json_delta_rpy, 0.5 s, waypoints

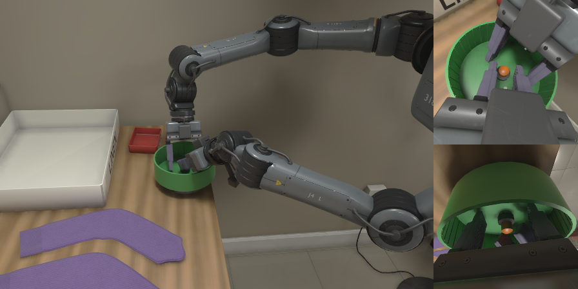R 630 -243 44, 0 46 -89, -100 -1 0, 69. L 624 -224 69, 44 -63 -64, -82 -58 0, 30. Base. Camera 716 547 649, -18 -81 -56, -98 18 5

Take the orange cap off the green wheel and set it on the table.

{"right": {"position": {"x": -2.3, "y": 0.2, "z": -8.5}, "rotation": {"roll": -0.3, "pitch": -0.1, "yaw": 0.0}}, "left": {"position": {"x": 2.1, "y": -2.6, "z": -5.8}, "rotation": {"roll": 0.0, "pitch": 0.1, "yaw": 0.0}, "grip": 0.00}, "base": {"forward": 0.1, "left": 0.2, "turn_left": 0.0}}
